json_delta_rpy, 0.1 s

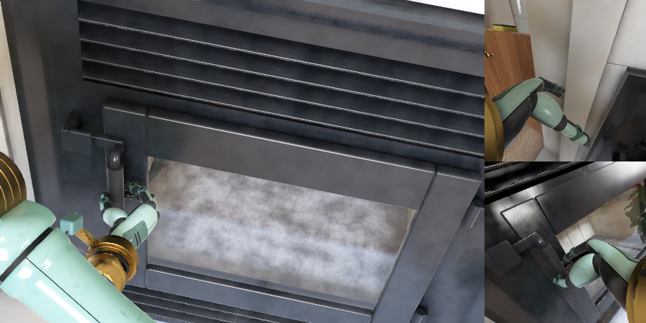R 336 -229 421, 74 60 -30, 63 -78 -1, 18, tips 12 24 104, 17 54 106, 3 54 105. L 303 -5 698, 59 -48 -65, -65 -76 -3, 81, tips 13 10 103, 18 -89 104, 3 -89 105. Camera -289 -444 1195, 69 5 -72, 18 -98 10

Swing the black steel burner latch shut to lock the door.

{"right": {"position": {"x": -0.5, "y": -1.0, "z": 0.2}, "grip": 0.29, "thumb": {"thumb_x": 0.0, "thumb_y": -1.7, "thumb_z": 0.1}, "index": {"index_x": -0.3, "index_y": 1.8, "index_z": 0.1}, "middle": {"middle_x": 0.0, "middle_y": 1.4, "middle_z": 0.2}}, "left": {"position": {"x": 0.0, "y": -0.1, "z": 0.0}}}
